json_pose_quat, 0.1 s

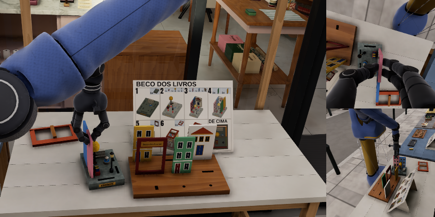R 529 -439 191, -2 4 -100, -14 99 4, 1, tips 0 -14 176, 15 10 178, -15 10 178. Base. Camera -678 -368 993, 84 -23 -49, -21 -97 8
{"arm": {"position": [0.529, -0.439, 0.191], "rotation": [0.008, 0.070, -0.997, -0.020], "gripper": 0.001, "thumb": [0.000, -0.014, 0.176], "index": [0.015, 0.010, 0.178], "middle": [-0.015, 0.010, 0.178]}, "base": [0.000, 0.000, 0.000]}

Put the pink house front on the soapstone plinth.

{"arm": {"position": [0.529, -0.439, 0.187], "rotation": [0.007, 0.070, -0.997, -0.021], "gripper": 0.000, "thumb": [0.000, 0.012, 0.162], "index": [0.015, -0.012, 0.168], "middle": [-0.015, -0.011, 0.168]}}
